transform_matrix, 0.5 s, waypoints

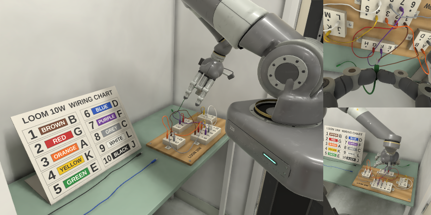R -2 -550 214, 27 -24 -93, 70 71 2, 1, tips 0 -14 158, 30 95 176, 0 10 161, -30 94 176. Base. Camera 464 377 562, -27 -88 -38, -96 29 1
matrix: -0.658 0.702 0.274 -0.002 0.661 0.712 -0.237 -0.550 -0.361 0.025 -0.932 0.214; gripper: 0.001; thumb: 0.000 -0.014 0.158; index: 0.030 0.095 0.176; middle: 0.000 0.010 0.161; ring: -0.030 0.094 0.176
base: 0.000 0.000 0.000

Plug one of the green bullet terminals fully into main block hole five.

matrix: -0.735 0.454 0.503 -0.048 0.378 0.891 -0.251 -0.544 -0.562 0.006 -0.827 0.171; thumb: 0.000 -0.004 0.152; middle: 0.000 -0.007 0.150; ring: -0.030 0.095 0.176
base: 0.000 0.000 0.001
